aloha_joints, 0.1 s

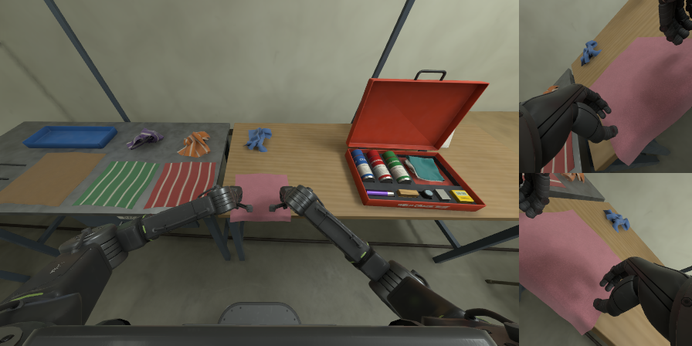R joints 20 24 -43 108 7 -77 43, 493 -95 41, 1 0 -100, 100 8 1, 22, tips 12 22 104, 18 57 105, 4 56 105, -10 57 102, -23 58 92. L joints 41 35 -70 108 16 -72 65, 493 85 41, 1 0 -100, -99 10 -1, 22, tips 13 -22 104, 18 -57 105, 3 -56 105, -10 -57 102, -23 -59 92. Torso joints 769. Base. Head 0 49. Camera 132 0 637, 66 0 -75, 0 -100 0
[0.707, 0.608, -1.222, 1.880, 0.273, -1.265, 1.131, 0.27, 0.013, -0.022, 0.104, 0.018, -0.057, 0.105, 0.003, -0.056, 0.105, -0.010, -0.057, 0.102, -0.023, -0.059, 0.092, 0.350, 0.427, -0.749, 1.891, 0.117, -1.342, 0.754, 0.27, 0.012, 0.022, 0.104, 0.018, 0.057, 0.105, 0.004, 0.056, 0.105, -0.010, 0.057, 0.102, -0.023, 0.058, 0.092, 0.769, 0.000, 0.000, 0.000, 0.002, 0.851]

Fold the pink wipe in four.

[0.707, 0.608, -1.222, 1.880, 0.272, -1.265, 1.131, 0.28, 0.013, -0.022, 0.104, 0.018, -0.057, 0.105, 0.003, -0.056, 0.105, -0.010, -0.057, 0.102, -0.023, -0.059, 0.092, 0.350, 0.427, -0.749, 1.890, 0.117, -1.341, 0.754, 0.27, 0.012, 0.022, 0.104, 0.018, 0.057, 0.105, 0.004, 0.056, 0.105, -0.010, 0.057, 0.102, -0.023, 0.058, 0.092, 0.769, 0.000, 0.000, 0.000, 0.004, 0.850]
